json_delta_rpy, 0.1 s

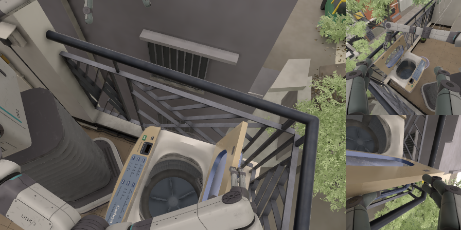R 625 -576 1213, 36 49 -79, 43 66 61, 80, tips 0 -49 145, 12 47 146, -12 48 147. L 484 -113 1587, -8 -79 -61, -96 22 -16, 126, tips 0 75 145, 12 -74 147, -12 -74 147. Camera 398 -613 2001, 18 39 -90, 90 -43 0

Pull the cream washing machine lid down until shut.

{"right": {"position": {"x": -6.2, "y": 8.2, "z": 0.3}, "rotation": {"roll": -0.9, "pitch": 1.4, "yaw": -2.1}}, "left": {"position": {"x": 0.0, "y": -0.5, "z": 0.0}}}
